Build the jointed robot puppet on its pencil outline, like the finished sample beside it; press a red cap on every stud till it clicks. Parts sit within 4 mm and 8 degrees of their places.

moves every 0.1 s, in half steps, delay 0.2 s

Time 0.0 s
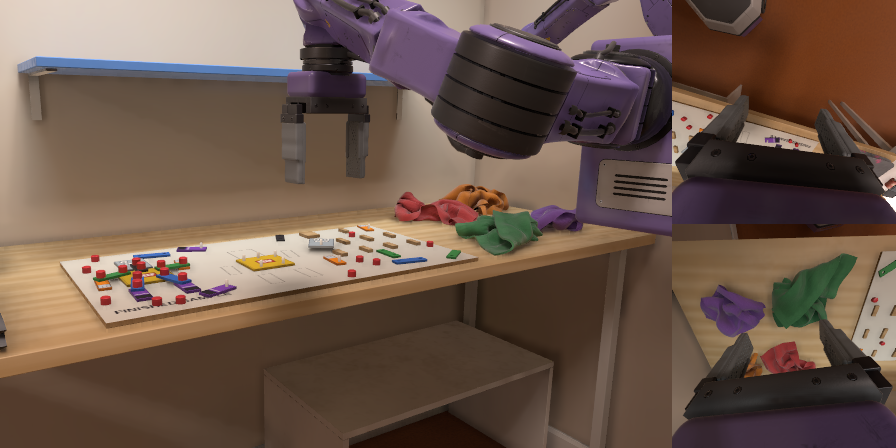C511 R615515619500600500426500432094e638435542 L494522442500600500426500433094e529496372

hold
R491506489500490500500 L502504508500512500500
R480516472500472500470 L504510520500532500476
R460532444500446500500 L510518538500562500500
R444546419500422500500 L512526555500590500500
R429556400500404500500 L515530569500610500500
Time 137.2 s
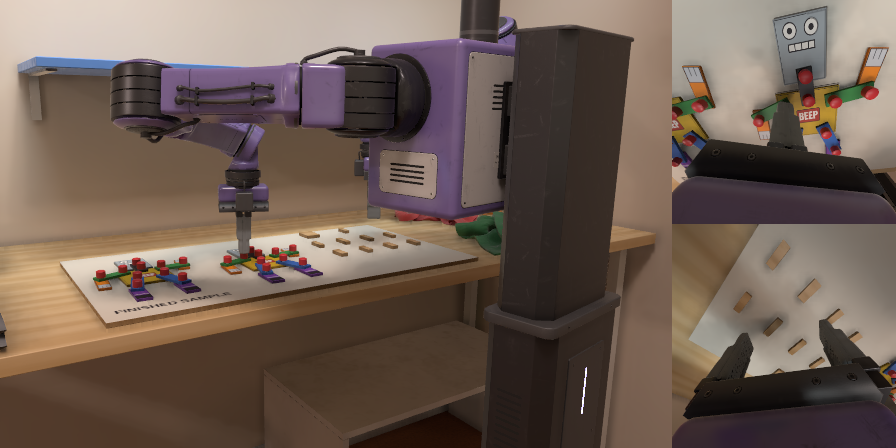C511 R520560591500600500495500400094e590461605 L452571539500600500598500521000e431497460

hold
hold
hold
L499518498
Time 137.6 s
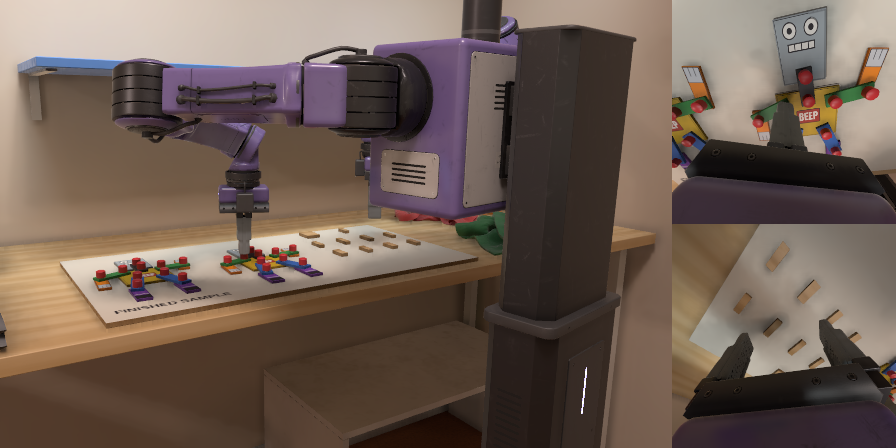C511 R520560590500600500495500400094e590461605 L452571539499600501598501521000e431497460

L499508498
L499498498
L495490496
L480484477
L465480458
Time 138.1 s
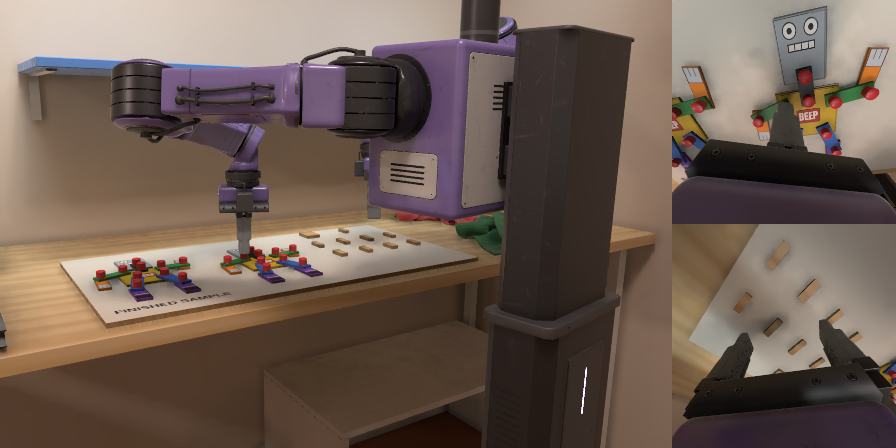C511 R520560591500600500495500400094e590462605 L452571539500600500598500521000e431497460

L461488450
L469498456
L479506475
L490512490
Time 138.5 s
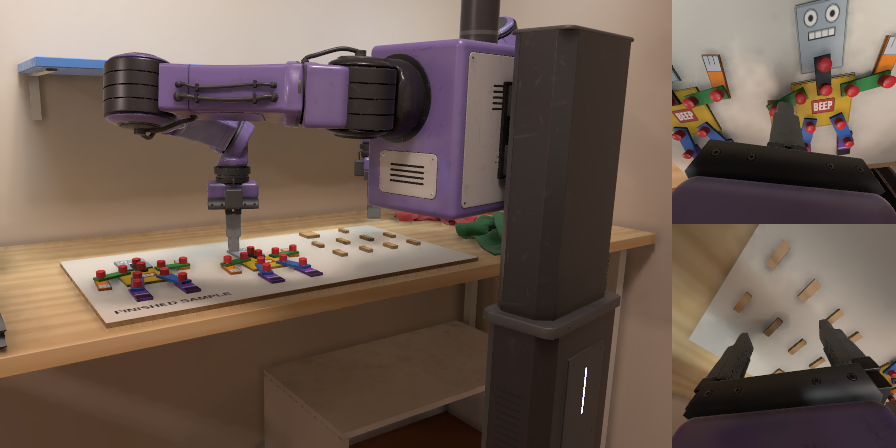C511 R520560591500600500495500400094e590461605 L447569533500600500598500521000e431495454

L498516496
L499520498
L501522497
L499522498
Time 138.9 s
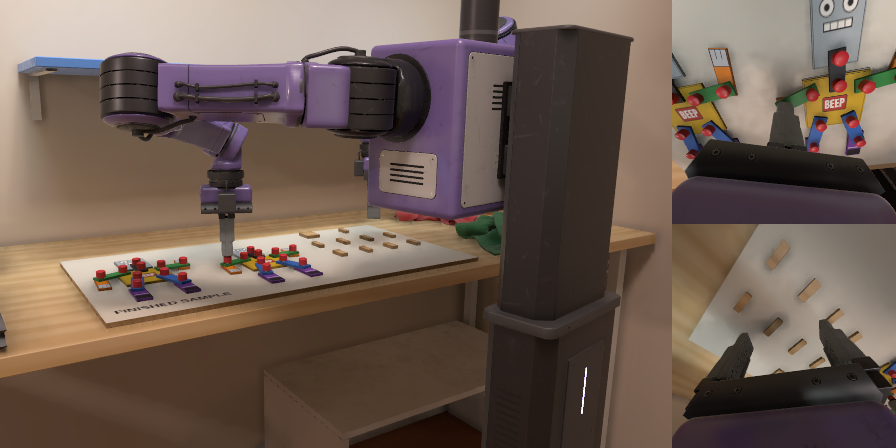C511 R520560591500600500495500400094e590461605 L445571531500600500598500521000e432496451

L499526498
L499528498
hold
hold
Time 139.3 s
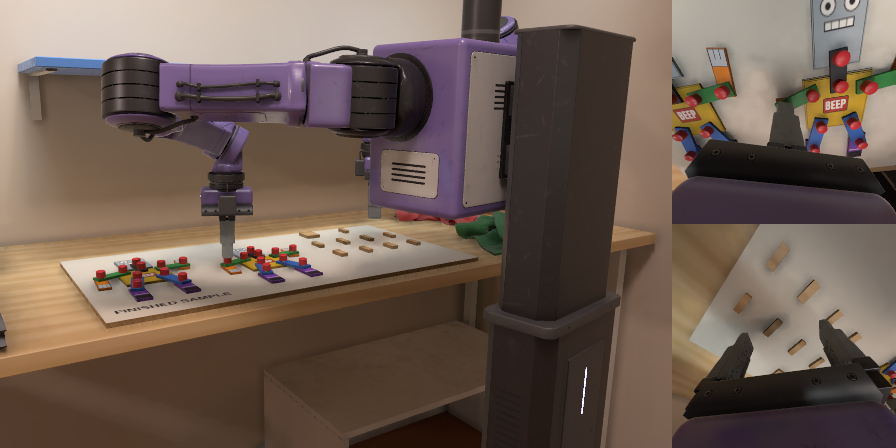C511 R520560590500600500495500400094e590461605 L445571531499600500598501521000e432496451

hold
L499516498
L499508498
L499498498
L504488498
L517484498
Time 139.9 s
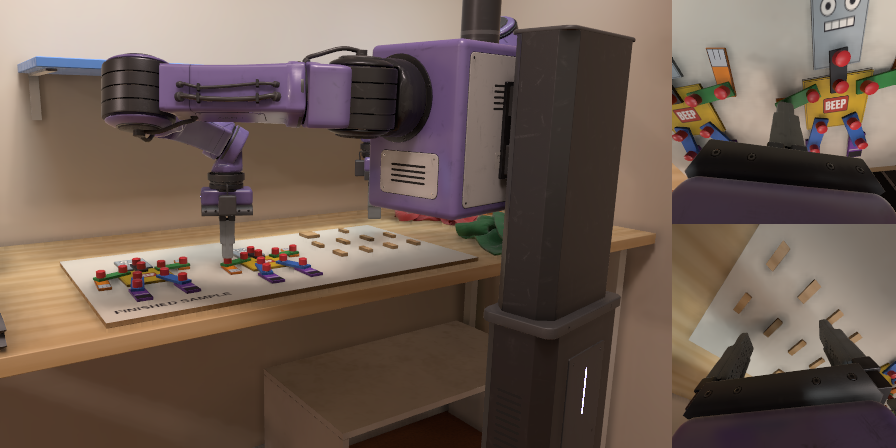C511 R520560591500600500495500400094e590462605 L445571531499600500598501521000e432496451

L538482495
L567486493
L586492491e498506513
L579498493
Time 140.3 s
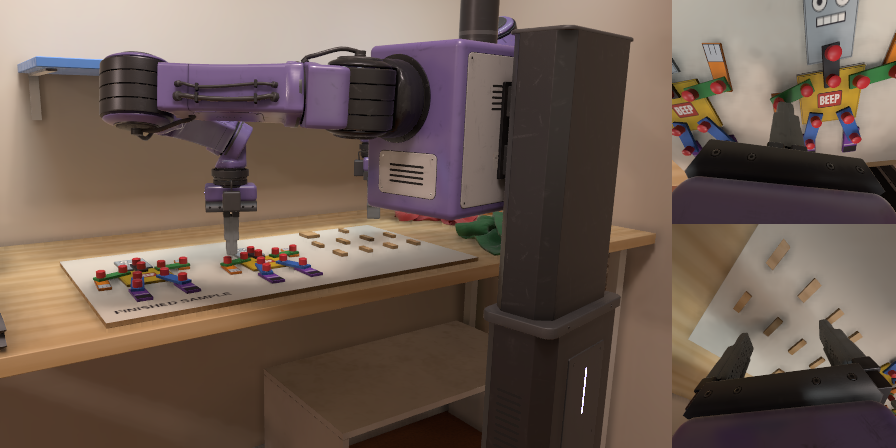C511 R519560591500600500495500400094e590461605 L449569530500600500598500521000e432495451

L559504495
L533508498
L515514499
L504518498
